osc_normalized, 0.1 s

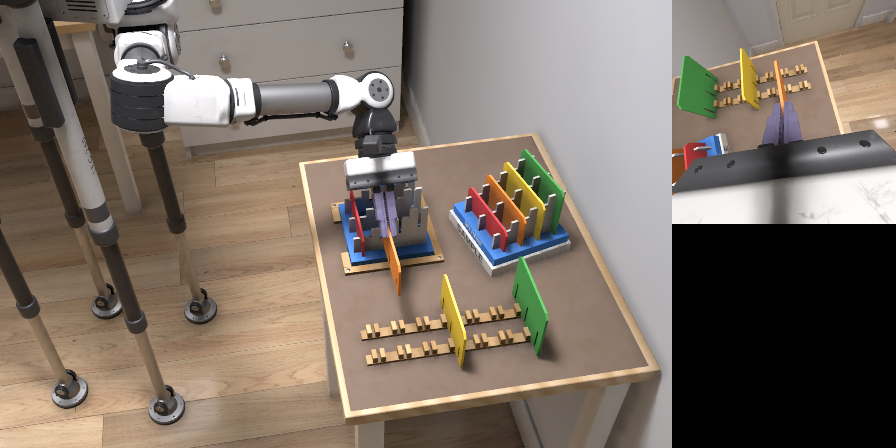R 728 -319 942, 23 -70 -68, -95 -31 0, 3. Base. Camera 813 -1211 1881, -13 68 -72, 99 16 -3

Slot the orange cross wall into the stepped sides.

[-0.045, 0.143, 0.033, 0.000, 0.000, 0.000, 1.00, 0.000, 0.000, 0.000]
